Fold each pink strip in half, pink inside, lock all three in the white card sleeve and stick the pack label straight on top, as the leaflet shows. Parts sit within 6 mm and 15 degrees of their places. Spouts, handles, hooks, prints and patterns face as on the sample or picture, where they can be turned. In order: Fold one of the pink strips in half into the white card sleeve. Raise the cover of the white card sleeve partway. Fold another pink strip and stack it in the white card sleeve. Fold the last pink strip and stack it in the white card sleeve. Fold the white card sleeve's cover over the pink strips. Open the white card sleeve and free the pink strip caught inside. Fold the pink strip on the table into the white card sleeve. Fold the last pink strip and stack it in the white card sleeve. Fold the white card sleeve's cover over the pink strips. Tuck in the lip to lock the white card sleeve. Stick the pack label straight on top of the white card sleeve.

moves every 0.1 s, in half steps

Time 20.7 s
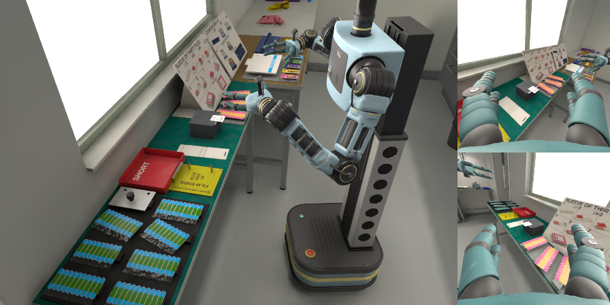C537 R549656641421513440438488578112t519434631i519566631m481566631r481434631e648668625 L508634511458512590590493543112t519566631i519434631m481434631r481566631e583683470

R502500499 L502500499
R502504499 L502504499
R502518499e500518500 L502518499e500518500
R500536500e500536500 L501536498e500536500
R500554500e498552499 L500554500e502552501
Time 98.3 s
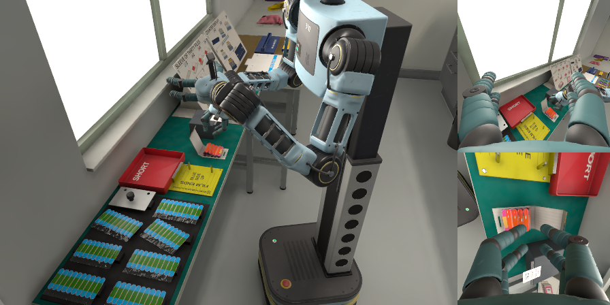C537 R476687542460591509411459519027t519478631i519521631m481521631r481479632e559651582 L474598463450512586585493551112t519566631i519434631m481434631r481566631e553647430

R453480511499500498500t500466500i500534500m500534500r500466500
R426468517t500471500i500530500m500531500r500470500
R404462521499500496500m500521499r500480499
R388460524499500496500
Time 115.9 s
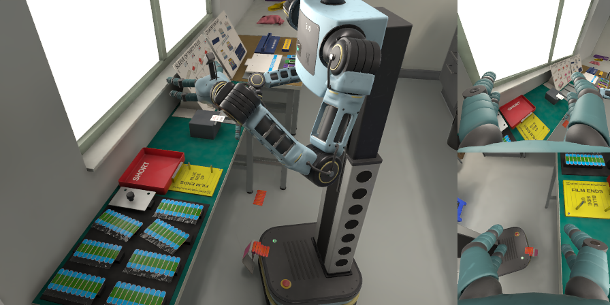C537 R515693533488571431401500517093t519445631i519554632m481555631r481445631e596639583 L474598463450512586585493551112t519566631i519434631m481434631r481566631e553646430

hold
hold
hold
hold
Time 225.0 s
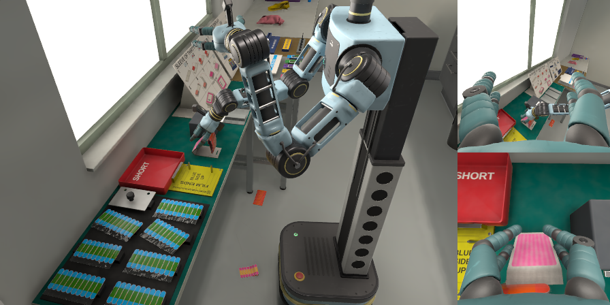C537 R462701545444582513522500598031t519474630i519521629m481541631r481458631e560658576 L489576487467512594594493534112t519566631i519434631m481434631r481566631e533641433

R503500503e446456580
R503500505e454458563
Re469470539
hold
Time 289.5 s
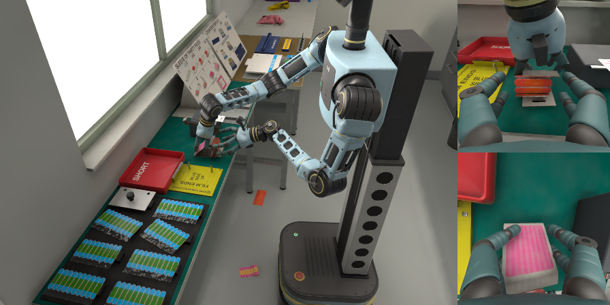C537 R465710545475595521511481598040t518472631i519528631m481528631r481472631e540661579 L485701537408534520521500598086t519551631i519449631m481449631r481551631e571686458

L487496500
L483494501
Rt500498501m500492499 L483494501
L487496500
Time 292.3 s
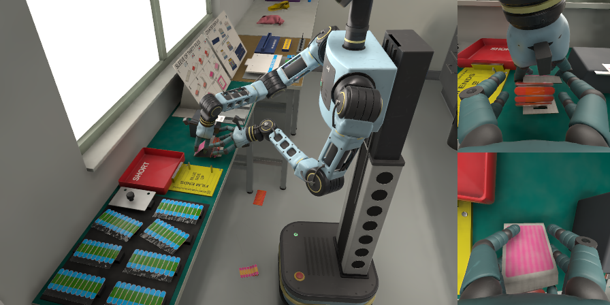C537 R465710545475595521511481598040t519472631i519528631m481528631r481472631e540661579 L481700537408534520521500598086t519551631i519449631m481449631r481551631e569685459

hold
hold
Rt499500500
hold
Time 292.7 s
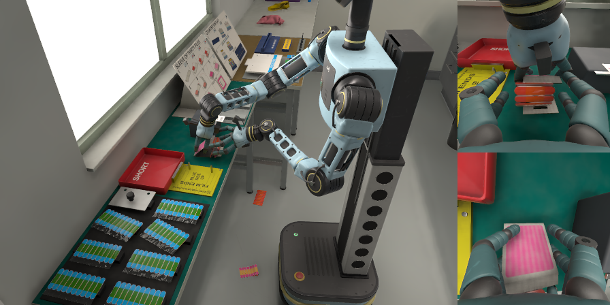C537 R465710545475595521511481598040t518472631i519528631m481528631r481472631e540661579 L481700537408534520521500598086t519551631i519449631m481449631r481551631e569685459

Rm500492499
hold
hold
hold
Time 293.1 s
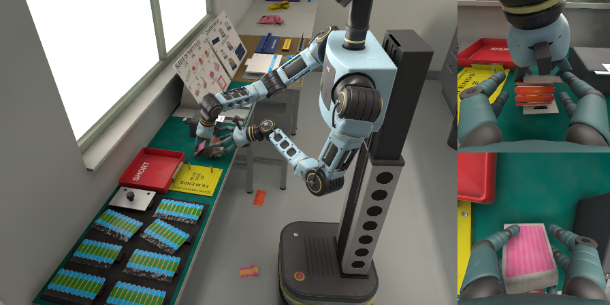C537 R465710545475595521511481598040t518472631i519528631m481528631r481472631e540661579 L481700537408534520521500598086t519551631i519449631m481449631r481551631e569685459

Rt500501500r500503500
hold
hold
hold
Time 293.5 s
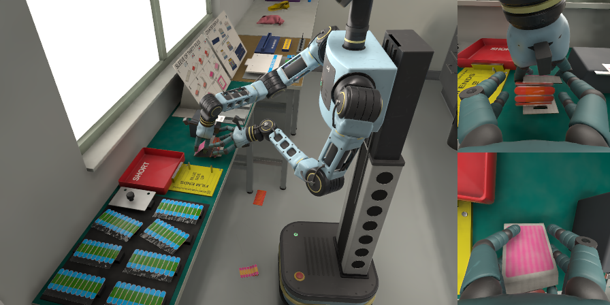C537 R465710545475595521511481598040t518472631i519528631m481528631r481472631e540661579 L481700537408534520521500598086t519551631i519449631m481449631r481551631e569685459

hold
hold
hold
hold
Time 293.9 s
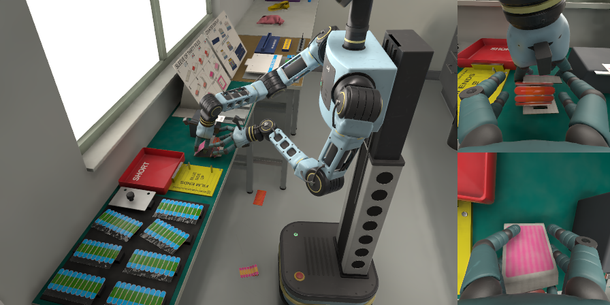C537 R465710545475595521511481598040t518472631i519528631m481528631r481472631e540661579 L481700537408534520521500598086t519551631i519449631m481449631r481551631e569685459

Rr500503500
Rr500503501
Rt501500500
hold
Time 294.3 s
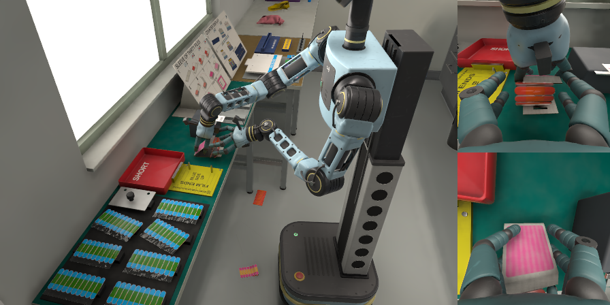C537 R465710545475595521511481598040t519472631i519528631m481528631r481472631e540661579 L481700537408534520521500598086t519551631i519449631m481449631r481551631e569685459

hold
Rt500499500r500504500
hold
Rt499499500m500491498
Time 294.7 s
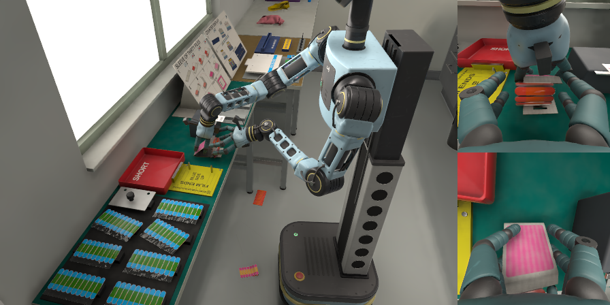C537 R465710545475595521511481598040t519472631i519528631m481528631r481471632e540661579 L481700537408534520521500598086t519551631i519449631m481449631r481551631e569685459

Rr500504499
hold
hold
Rr500504499
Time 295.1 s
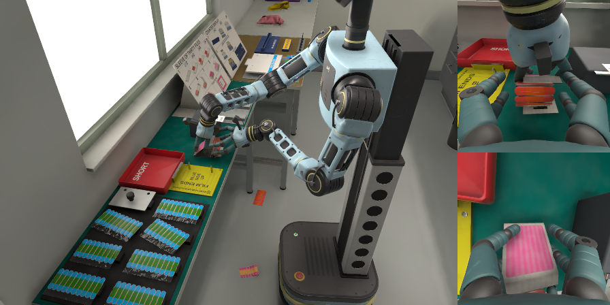C537 R465710545475595521511481598040t519472631i519528631m481528631r481472631e540661579 L481700537408534520521500598086t519551631i519449631m481449631r481551631e569685459

hold
Rt499499500
hold
hold
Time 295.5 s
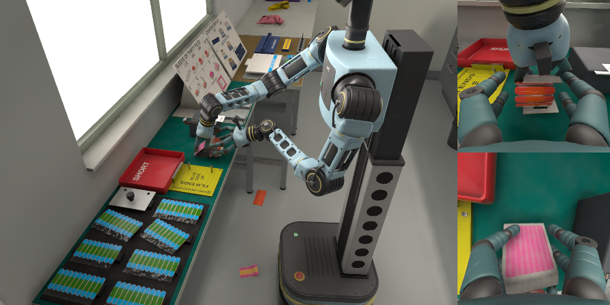C537 R465710545475595521511481598040t519472631i519528631m481528631r481473631e540661579 L481700537408534520521500598086t519551631i519449631m481449631r481551631e569685459

Rr500503500
hold
Rm500492498
hold
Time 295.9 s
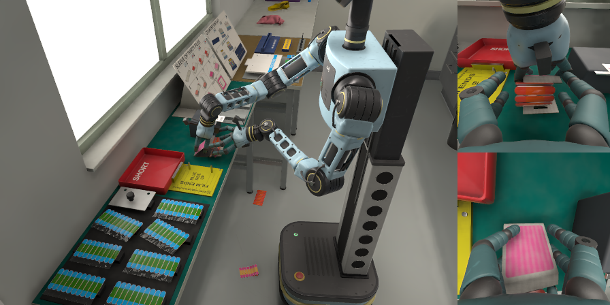C537 R465710545475595521511481598041t518472631i519528631m481528631r481472631e540661579 L481700537408534520521500598086t519551631i519449631m481449631r481551631e569685459

hold
hold
Rt500500501r500503501
hold
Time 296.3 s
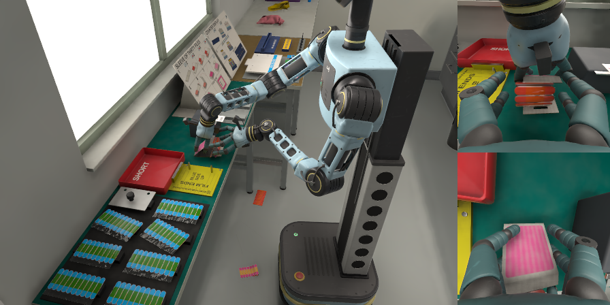C537 R465710545475595521511481598040t518472631i519528631m481528631r481472631e540661579 L481700537408534520521500598086t519551631i519449631m481449631r481551631e569685459

hold
Rm500492499r500503500
hold
Rt500499500
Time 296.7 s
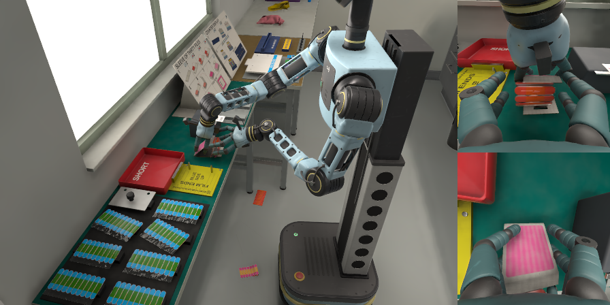C537 R465710545475595521511481598040t519472632i519528631m481528631r481472632e540661579 L481700537408534520521500598086t519551631i519449631m481449631r481551631e569685459

Rr500504500
hold
Rt500499499
hold
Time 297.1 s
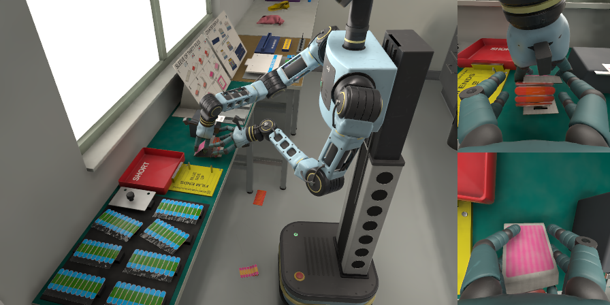C537 R465710545475595521511481598040t519472631i519528631m481528631r481472632e540661579 L481700537408534520521500598086t519551631i519449631m481449631r481551631e569685459

Rr500504499
hold
Rt499499500
hold
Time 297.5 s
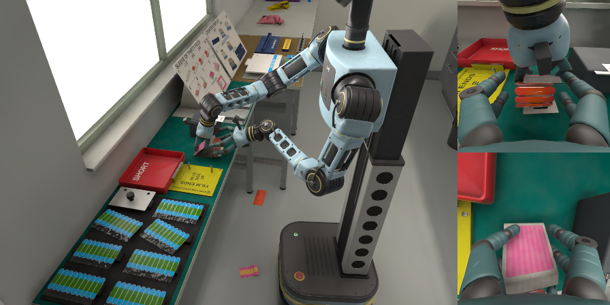C537 R465710545475595521511481598040t519472631i519528631m481528631r481472631e540661579 L481700537408534520521500598086t519551631i519449631m481449631r481551631e569685459

hold
hold
Rt500500501
hold
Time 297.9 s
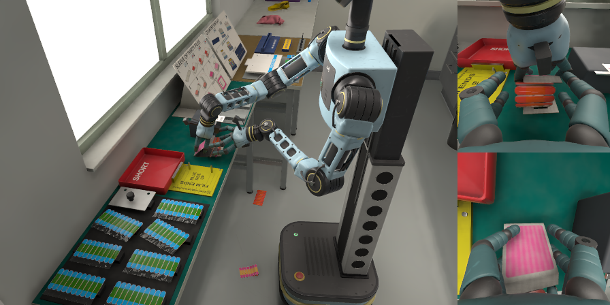C537 R465710545475595521511481598040t518472631i519528631m481528631r481472631e540661579 L481700537408534520521500598086t519551631i519449631m481449631r481551631e569685459

hold
Rm500491498
Rr500502500
hold
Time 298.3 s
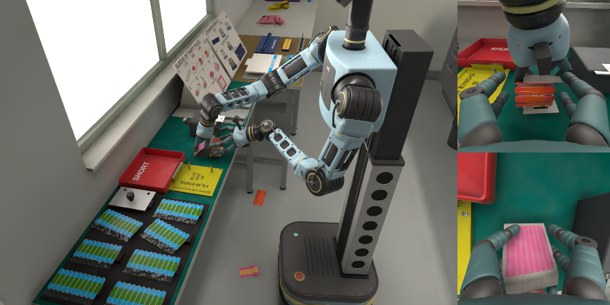C537 R465710545475595521511481598040t519472631i519528631m481528631r481472631e540661579 L481700537408534520521500598086t519551631i519449631m481449631r481551631e569685459

hold
hold
hold
hold
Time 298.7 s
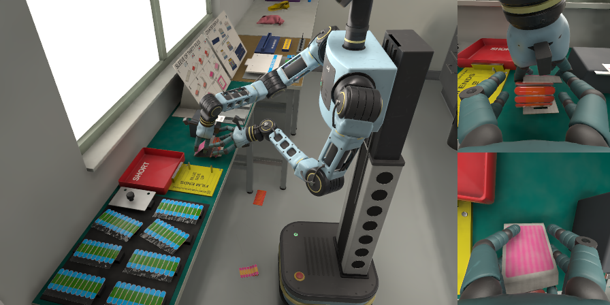C537 R465710545475595521511481598040t519472631i519528631m481528631r481472631e540661579 L481700537408534520521500598086t519551631i519449631m481449631r481551631e569685459

hold
Rm500492499 L506494500496494501500
L510488501493490502500
Rr500503501 L512488502496490501500
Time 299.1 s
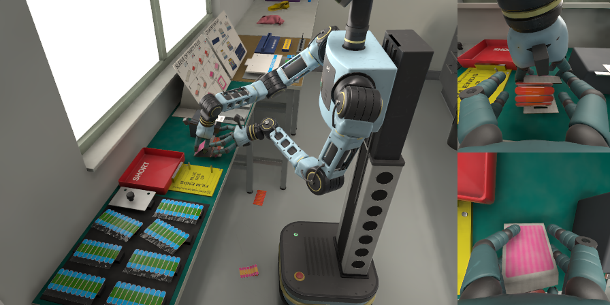C537 R465710545475595521511481597040t519472631i519528631m481528631r481472631e540661579 L482699537407534516518502598086t519551631i519449631m481449631r481551631e569685460

hold
hold
hold
Rt500499499
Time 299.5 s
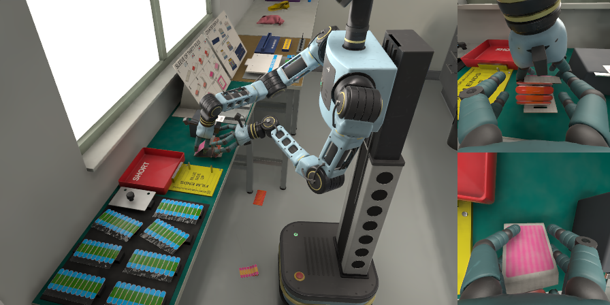C537 R465710545475595521511481598040t519472631i519528631m481528631r481471632e540661579 L483699537407534514516502599086t519551631i519449631m481449631r481551631e570685462

hold
Rr500504499
Lt500509500i500498501m500512500r500487500
Rr500505499 Lt500509501i500498502m500518501r500482501
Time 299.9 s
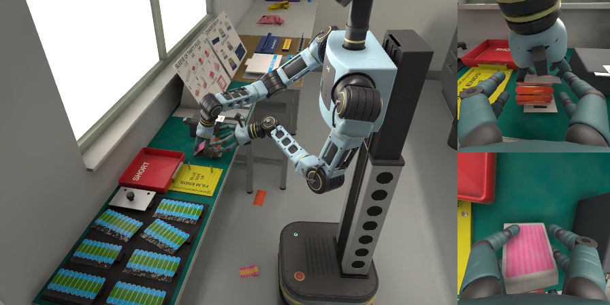C537 R465710545475595521511481598040t519472630i519528631m481528631r481472631e540661579 L483699537407534514516502599088t519553632i519449631m481450631r481549631e570685462

Rm500491498 Lt500509500m500518500r500482500
Rt499500501 Lt500508500i500497501m500517500r500484500
Lt500506499i500495500m500517498r500482498
Li500494499m500518497
